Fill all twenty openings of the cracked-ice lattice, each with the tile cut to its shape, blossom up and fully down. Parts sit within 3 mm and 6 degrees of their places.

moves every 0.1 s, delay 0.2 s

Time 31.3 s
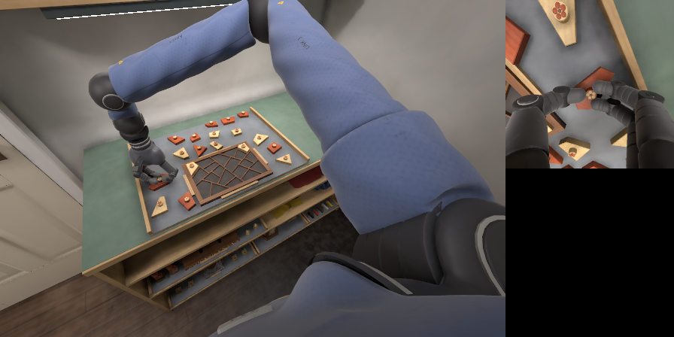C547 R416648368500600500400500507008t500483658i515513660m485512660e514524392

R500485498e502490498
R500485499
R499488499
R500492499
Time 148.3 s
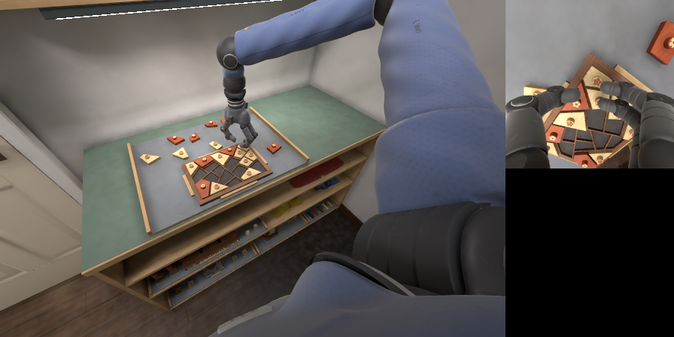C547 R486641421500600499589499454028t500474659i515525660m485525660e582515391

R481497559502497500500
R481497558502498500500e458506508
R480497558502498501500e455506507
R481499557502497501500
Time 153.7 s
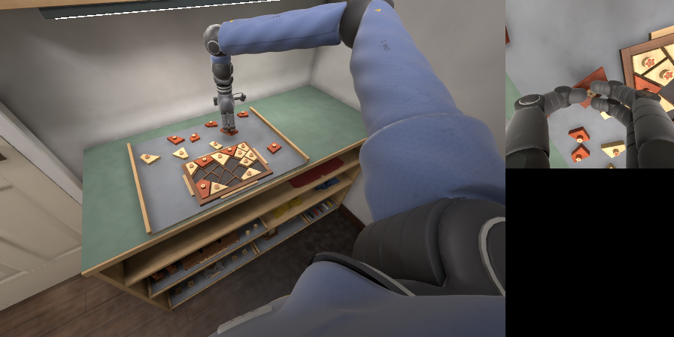C547 R475638434499600501504501400004t500485658i515510660m485512661e576529396

R506498453498537500500e517498496
R506499453498537501500e513491495
R506499452498538500500e511489495
R506498451498538500500e512494496
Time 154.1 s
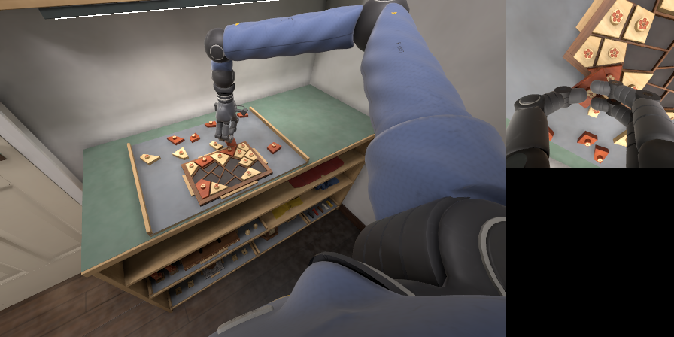C547 R478637415499600501452500412004t500485658i515510660m485512661e583528394

R506500453498537500500e511499497
R505502460498532501500e507492496
R504505469499525500500e501484496
R502506480499516500500e498487497
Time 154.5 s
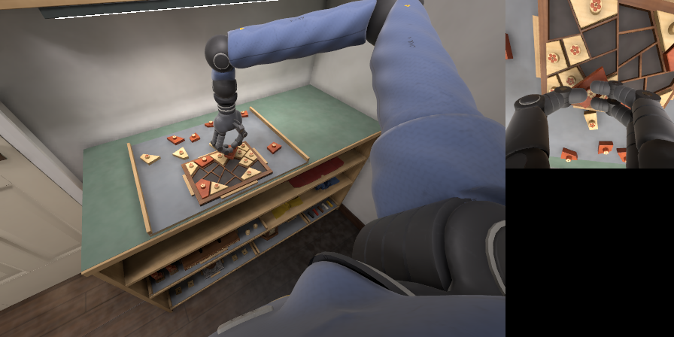C547 R481638397498600500415499448004t500485658i515510660m485512661e586525393

R501507489499508500500e499494499
R500504496e500499500
R500501498
R500499498499500500500
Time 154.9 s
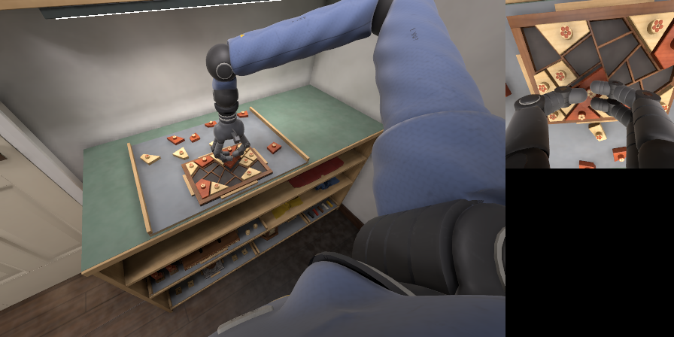C547 R482641392499600500408499462004t500485658i515510660m485512661e585521392

hold
hold
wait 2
R499503499501500500500
R499507499
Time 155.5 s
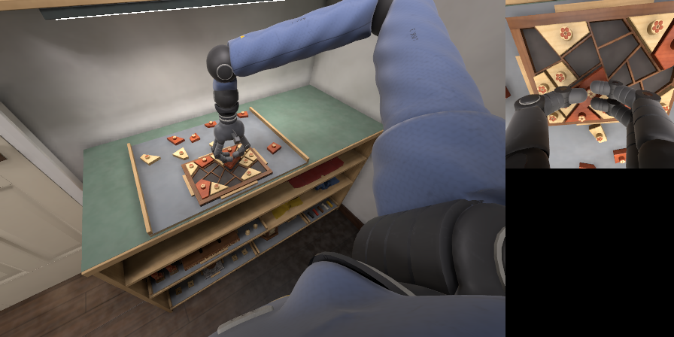C547 R482641392498600499408498462004t500485658i515510660m485512661e585521392

R499509498
R499507499
R499505499
R500504499
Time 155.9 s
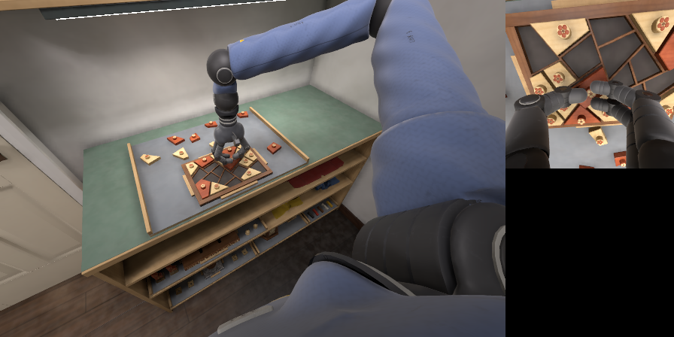C547 R481644392499600500408499462004t500485658i515510660m485512661e584523393

R500502498
hold
hold
hold
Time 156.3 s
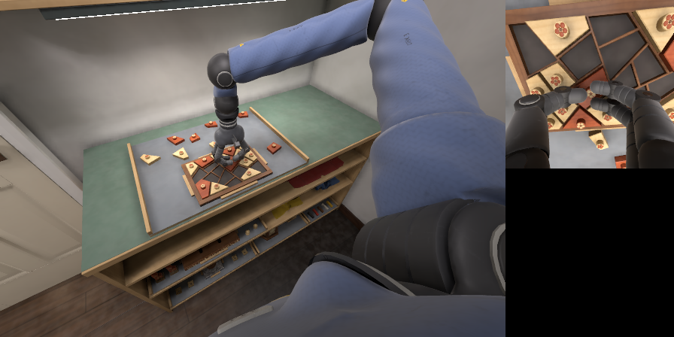C547 R481646392498600500408498462004t500484658i515510659m485512660e584524393

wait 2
Rt500501499i500501500m500499499
R499499499t500497500i500506500m500504499
Rt500491501i500513501m500511500
Rt500489502i500514501m500513500
Rt500492501i500512501
Rt500496500i500506500
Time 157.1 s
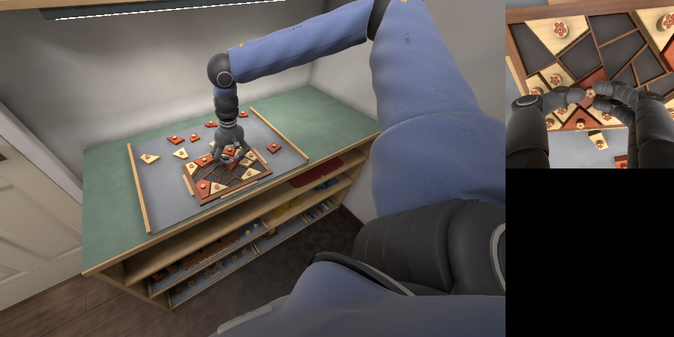C547 R481646392498600500408499462020t500477659i515519660m485520660e584524393

Rt500499499
R500497499
R500492499
R500487499
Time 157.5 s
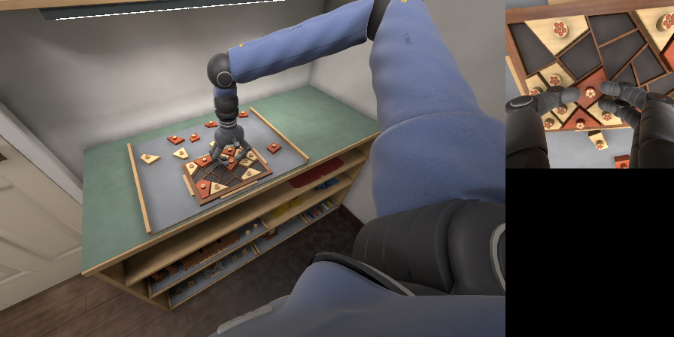C547 R481646392498600500408499462029t500474659i515525660m485525660e584524393

R500487504
R500490512e503496498
R502493527500499500500e503497498
R503495540500498500500e502500499
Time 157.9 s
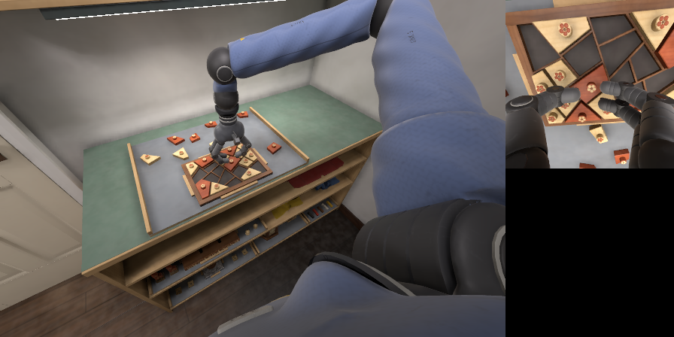C547 R482642394498600500408498462029t500474658i515525660m485525660e585522392

R504497551500498500500e499503501
R504498558501498499500e496502502
R505498561501498499500e491502503
R505498560501497499500e488503504
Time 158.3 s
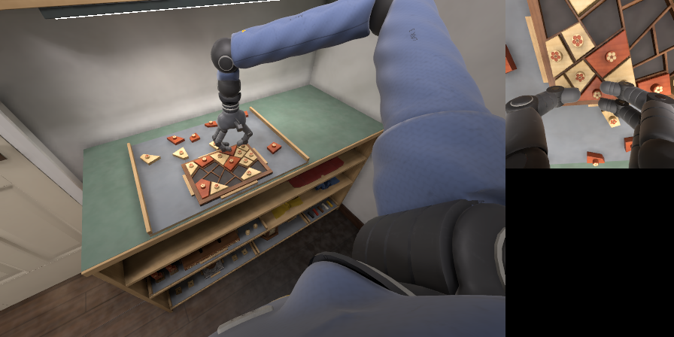C547 R483640415498600499409498459029t500474658i515525660m485525660e585521392

R505498561e484504505
R505497561502498500500e481503505
R505497561502497500500e477502505
R505497561
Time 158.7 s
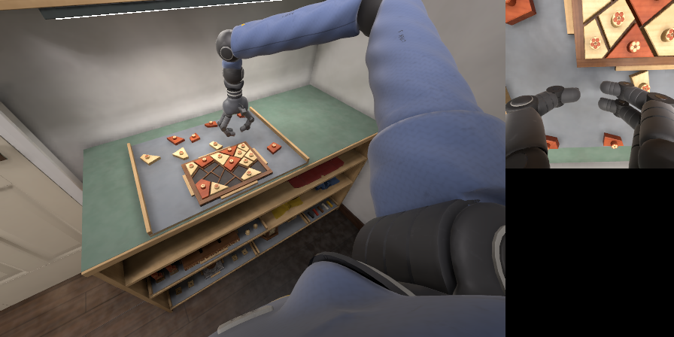C547 R485641440499600499410499456029t500474658i515525660m485525660e579522394

R504497561502498499500
R505498561502498499500
R504499560502497499500
R504501556e454512506
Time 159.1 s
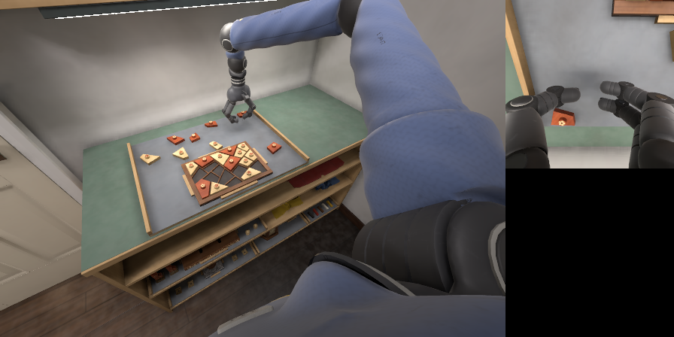C547 R487640466499600499412499453029t500474658i515525660m485525660e566523396

R503503545502498499500
R502504532
R501504518
R501501509
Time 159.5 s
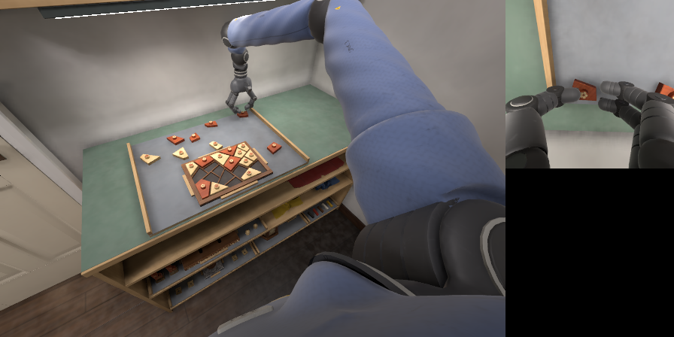C547 R489642486500600499413499450029t500474658i515525660m485525660e550528397

R500499502
hold
hold
R499499499
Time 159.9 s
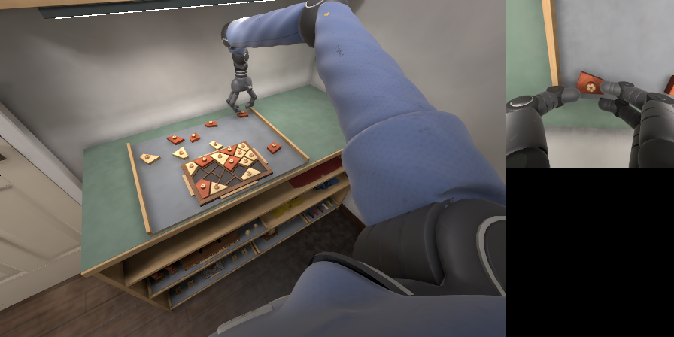C547 R489643489500600500413500450029t500474658i515525660m485525660e548529398

hold
hold
hold
hold
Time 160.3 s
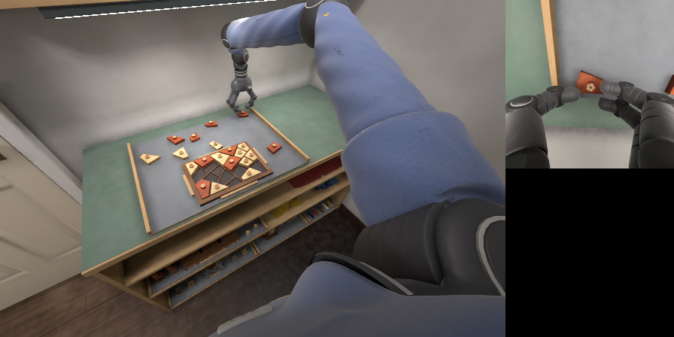C547 R489643489500600500413500450029t500474658i515525660m485525660e548529398

hold
R501504497t500506500i500495500m500495500
R503510495
R503512496i500495500m500495500
R501508498t500503500i500495500m500495500
R499503498t500502500i500495500m500495500
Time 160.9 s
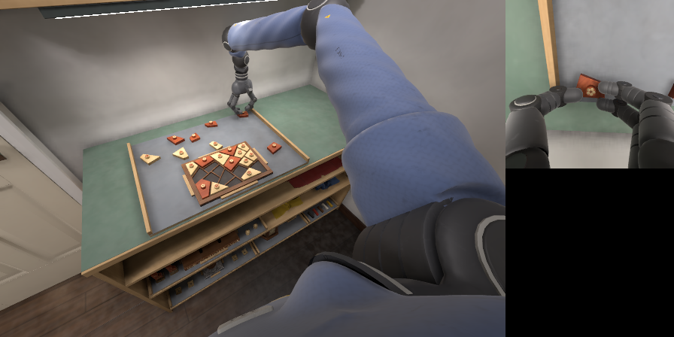C547 R490647488500600500413500450019t500479658i515521660m485521660e549531398

R499500498t500502500i500495500m500495500
Rt500503500i500495500m500495500
Rt500504500i500495500m500495500
Rt500504500i500495500m500495500
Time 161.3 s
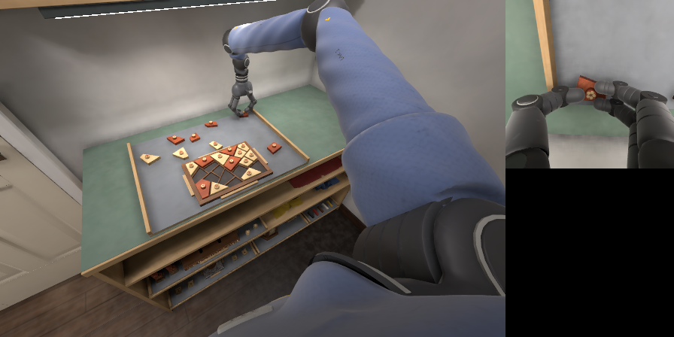C547 R490648488500600500413500450012t500481659i515515660m485515660e549532398

Rt500499500i500495500m500499500
R500498498i500495500
Rt500501499i500500499m500498499
Rt500504498i500500499m500497499
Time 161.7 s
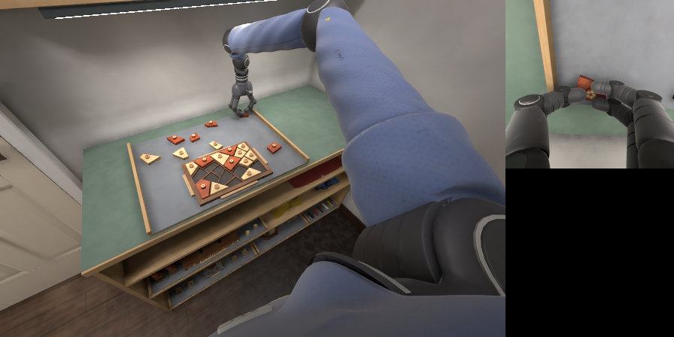C547 R490648488500600500413500450007t500482659i515510660m485513661e549532398

R500497498t500503499m500498499
R500496498i500499500
R500494498m500497499
R500489498t500502500
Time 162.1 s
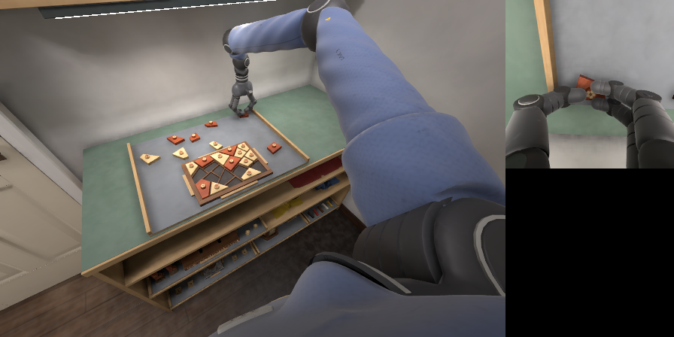C547 R490648488500600500413500450005t500484658i515510660m485513660e549531398

R500485499
R500484499
R500485498t500502499
R500488498i500498499
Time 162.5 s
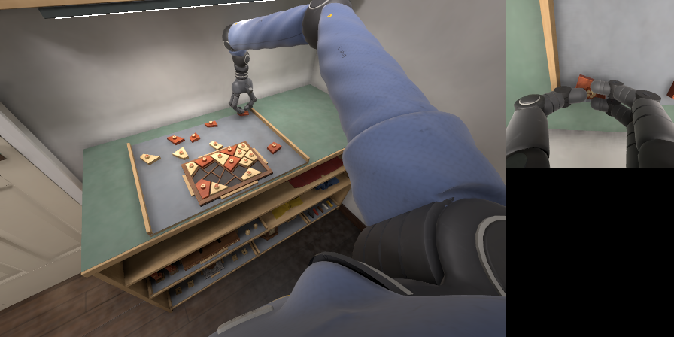C547 R490643488500600500413500450004t500484659i515510660m485512661e550529398

R500491498
hold
hold
hold
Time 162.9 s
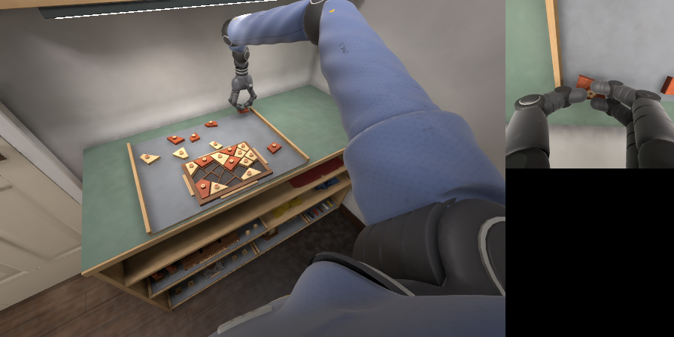C547 R490640488500600500413500450004t500484659i515510660m485512661e550527398

R498496493500496500500
R496494485500492500500
R494495471500485500500
R492497459500479500500e520485496
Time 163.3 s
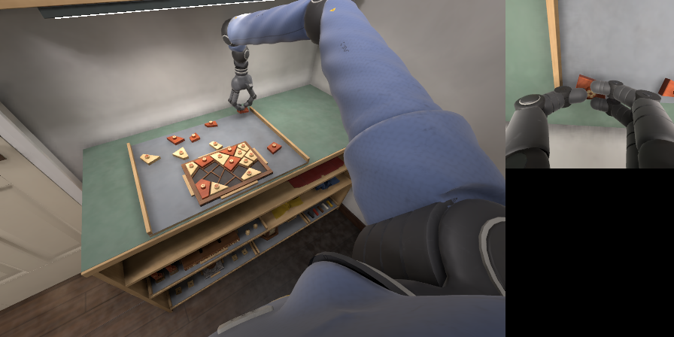C547 R489640485500600500416500446004t500484659i515510660m485512661e552526397

R489499449500473500500
R487498443499469500500
R486499440499467500500t500502499m500497499e518493497
R486498440499467500500t500503499e520500498
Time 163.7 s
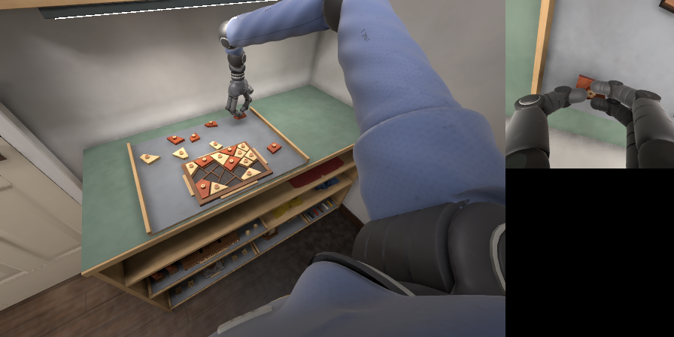C547 R485639466500600501441501419004t500484659i515510660m485512661e563518395

R486496440498467500500e516499498
R486494440498467499500m500497498
R485493440499467499500
R485495440499467500500
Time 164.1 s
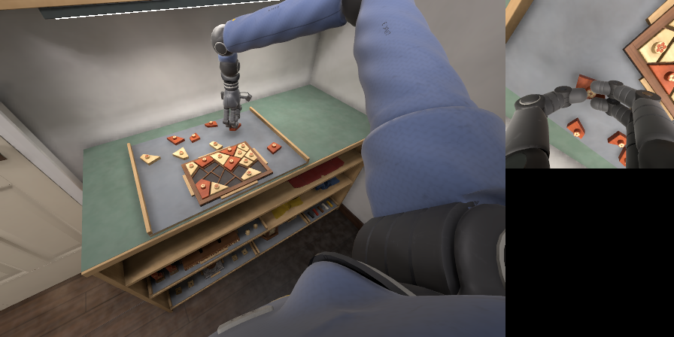C547 R479638442500600501485501401004t500485659i515510660m485512661e570515393

R486497440498467500500
R486498440498468500500e496491497
R486499440498467499500e492489497
R486499440499467499500e490491498
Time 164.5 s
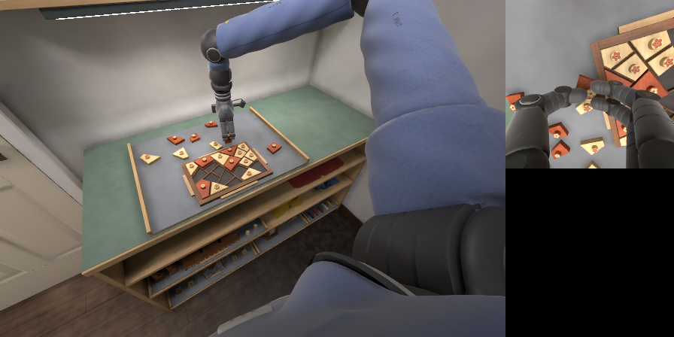C547 R474637418500600501532501405004t500485659i515510660m485512661e571510391

R485499440499467500500e488491498
R485499440498468500500
R486498442498468500500
R487499445498470500500
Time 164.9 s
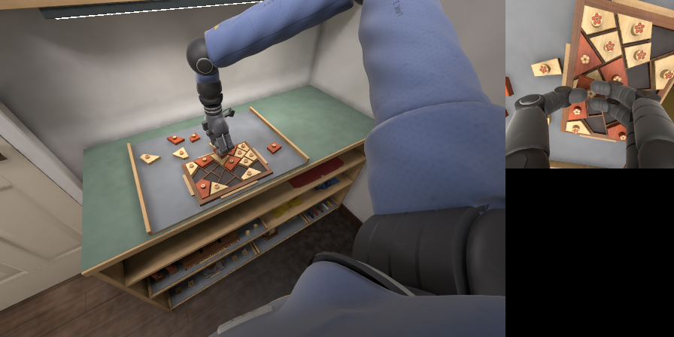C547 R469637393501600501572500430004t500485659i515510660m485512661e566504390

R490502455499476500500
R492505467499482499500e484498501
R495506480499489500500e488499500
R497506489499494500500t500502499e494504502
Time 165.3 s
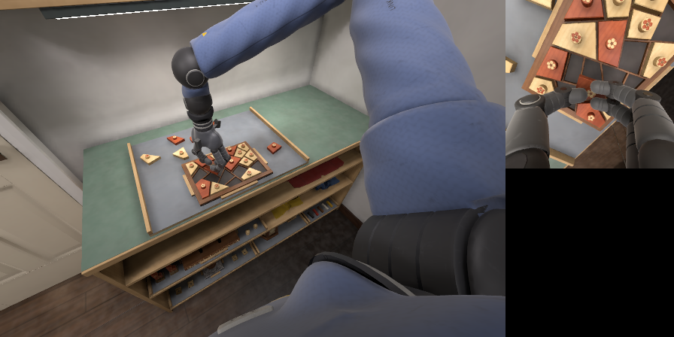C547 R465638375501600500592499460004t500485659i515510660m485512661e559502390

R499504495
hold
hold
hold
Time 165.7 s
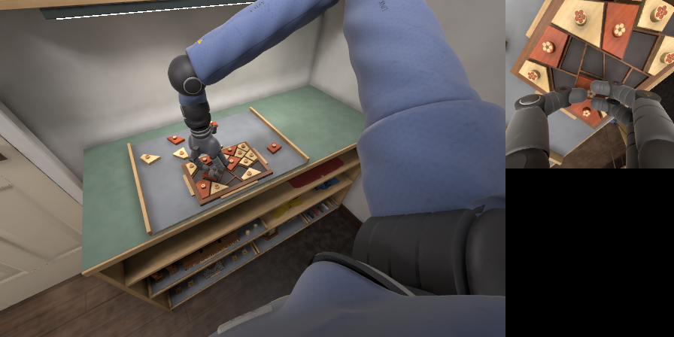C547 R464641372501600500594499465004t500485659i515510660m485512661e557503390

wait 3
R500504499
R500508499500500501500
R500510499
R500508499
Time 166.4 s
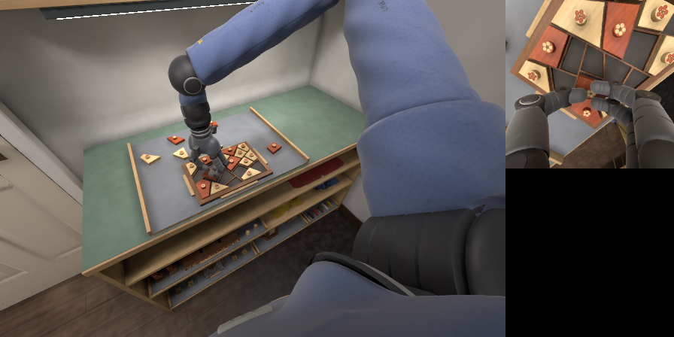C547 R464642372501600499594499465004t500485659i515510660m485512661e557504391

R499505499500500500500
R499503499
R500503499
hold
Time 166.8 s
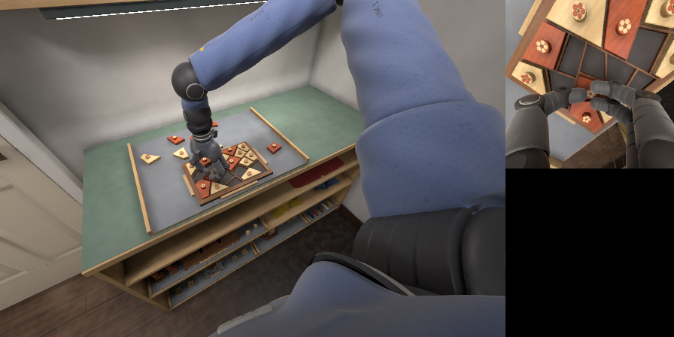C547 R464645372500600499594500465004t500484659i515510660m485512661e557506392

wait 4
Rt500502499i500500499m500499499
R500499498t500497500i500506500m500504500
Rt500491500i500513500m500511500
Rt500489501i500514500m500512500
